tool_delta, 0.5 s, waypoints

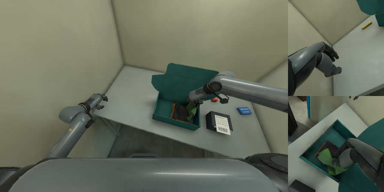R 319 529 306, 29 95 -8, -92 30 24, 0, tips 17 36 125, 24 50 125, 6 49 125, -14 43 56. L -272 557 339, 10 94 34, -27 35 -90, 29, tips 17 -24 123, 26 -70 124, 6 -70 124, -15 -70 121. Base. Head 0 54. Camera 679, 0 81 58, 100 0 0

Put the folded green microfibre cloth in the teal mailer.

R497584519509500502500t503522492i499488495m500490494r500499501 L500500500500500500501t500500500i500500500m500500500r500500500 B500500500
